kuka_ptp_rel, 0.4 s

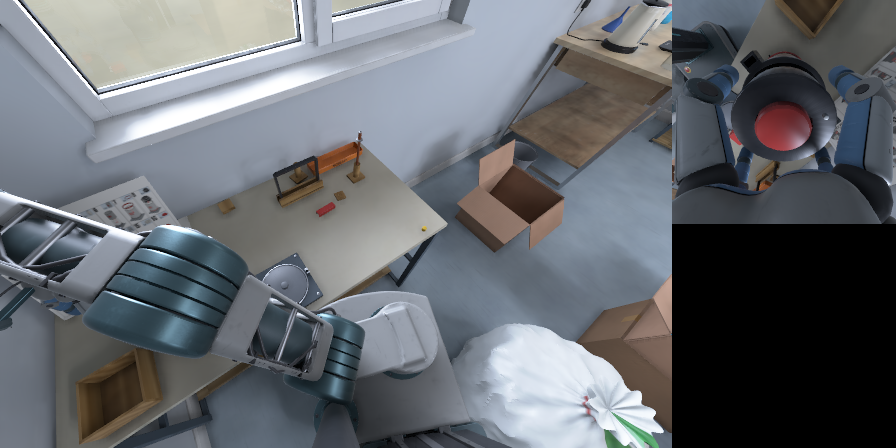R joints -97 31 23 72 1 85 46, 214 550 315, 0 0 -100, 95 32 0, 150, tips 0 -85 158, 84 0 157, 0 84 158, -84 0 158. Torso joints 586. Base. Camera 9 154 784, 53 -8 -84, -14 -99 0

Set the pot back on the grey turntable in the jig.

PTP_REL {A1 -0.24, A2 0.33, A3 0.06, A4 1.57, A5 -0.03, A6 -1.64, A7 -0.06}
GRIP(150.1)
